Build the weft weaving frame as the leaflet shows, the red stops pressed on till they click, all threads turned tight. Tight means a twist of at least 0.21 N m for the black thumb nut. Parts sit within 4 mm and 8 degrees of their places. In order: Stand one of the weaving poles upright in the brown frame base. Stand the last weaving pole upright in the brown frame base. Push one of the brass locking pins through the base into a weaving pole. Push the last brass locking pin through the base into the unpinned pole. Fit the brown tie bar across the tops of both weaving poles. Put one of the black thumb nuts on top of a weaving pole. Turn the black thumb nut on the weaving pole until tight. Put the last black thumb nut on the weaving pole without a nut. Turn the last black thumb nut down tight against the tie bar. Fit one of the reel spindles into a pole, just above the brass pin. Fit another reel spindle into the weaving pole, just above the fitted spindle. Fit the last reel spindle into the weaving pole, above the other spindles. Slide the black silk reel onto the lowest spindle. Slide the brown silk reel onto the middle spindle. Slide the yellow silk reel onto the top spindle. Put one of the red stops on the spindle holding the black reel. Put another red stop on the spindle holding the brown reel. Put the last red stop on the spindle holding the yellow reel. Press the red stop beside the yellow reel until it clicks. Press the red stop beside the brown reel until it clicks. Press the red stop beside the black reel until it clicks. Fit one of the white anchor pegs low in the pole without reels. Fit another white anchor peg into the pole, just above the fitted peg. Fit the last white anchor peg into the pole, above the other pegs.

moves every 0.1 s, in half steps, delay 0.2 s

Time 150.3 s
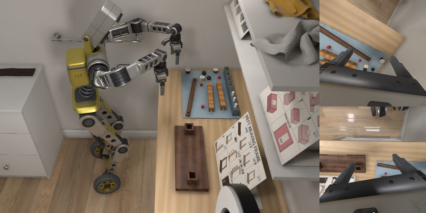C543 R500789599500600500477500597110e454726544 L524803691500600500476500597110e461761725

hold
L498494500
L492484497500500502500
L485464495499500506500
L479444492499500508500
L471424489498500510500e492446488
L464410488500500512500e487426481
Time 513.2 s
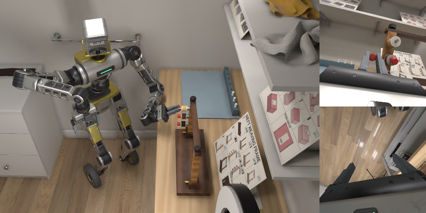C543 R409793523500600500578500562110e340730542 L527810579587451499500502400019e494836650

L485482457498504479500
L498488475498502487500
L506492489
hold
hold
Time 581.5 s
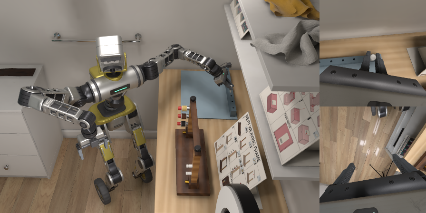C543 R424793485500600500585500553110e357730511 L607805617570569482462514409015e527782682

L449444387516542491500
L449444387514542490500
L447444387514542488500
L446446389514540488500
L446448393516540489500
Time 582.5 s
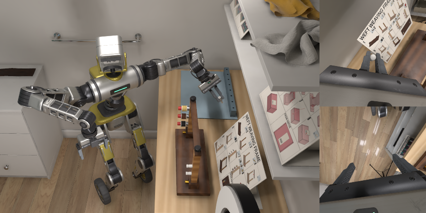C543 R424793485500600500585500553110e357730511 L578776557559566454420551470015e556767645

L435472420526530476500
L436472422526530476500
L436472422526530476500e491452403
L435474422527528474500
L435474422527528474500
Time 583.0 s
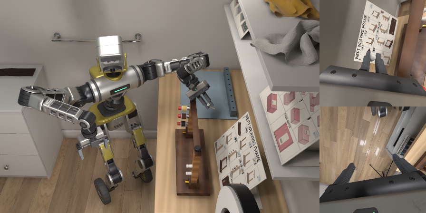C543 R424793485500600500585500553110e357730511 L560768534561564454431572508015e558756617

L436480422528530477500
L442494427528528477500
L445510432529526475500
L449530434531524475500
L452546439533522475500
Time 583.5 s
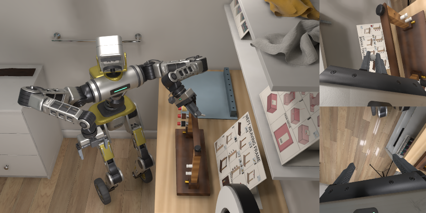C543 R424793485500600500585500553110e357730511 L544764513564562455456578545015e549746592

L453554441535520476500
L455556441534520478500
L457556442532520477500
L461554444530520477500
L474546453525516482500
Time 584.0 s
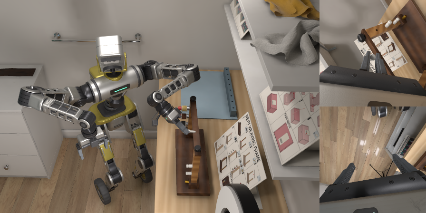C543 R424793485500600500585500553110e357730511 L531777496569561462485564575015e536747571

L488536463519512487500
L500524478512508492500
L506514489505504497500
L507504495
hold
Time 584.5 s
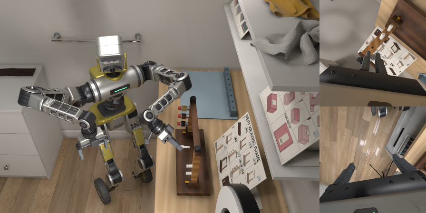C543 R424793485500600500585500553110e357730511 L527787485573558465502550587015e528750563

hold
hold
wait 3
L500504498
L501510496
L500520490
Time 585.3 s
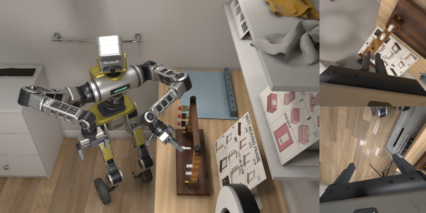C543 R424793485500600500585500553110e357730511 L527788485573559465502550587015e528750563

L500528486500500498500
L503534482
L503534480
L505530485
L504520489
